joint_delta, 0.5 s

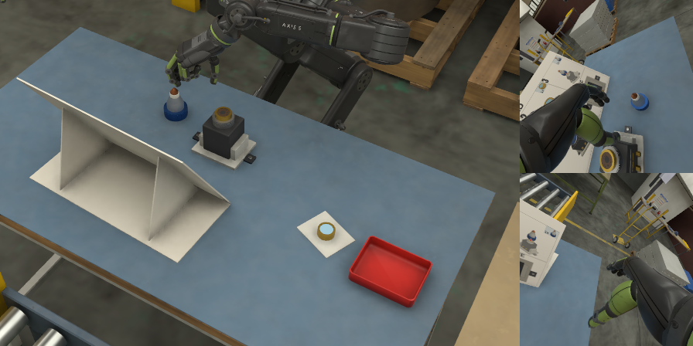R joints 120 28 -78 65 -99 95 -144, 581 -179 1192, 0 0 -100, 100 0 0, 96, tips 15 -12 123, 21 106 124, 4 106 125, -13 107 122, -28 104 102. L joints 136 60 -113 125 105 -57 21, 393 155 1023, 0 -1 -100, -72 69 -1, 64, tips 15 -7 125, 24 -86 126, 6 -86 126, -10 -40 66, -21 -39 59. Torso joints 319. Base. Camera 1202 1122 2069, -50 -46 -73, -70 71 2

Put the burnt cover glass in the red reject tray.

R500499500498500500499500 L534644466506466424460501t500500500i500499500m500500500r500500499l501500499 B500500500
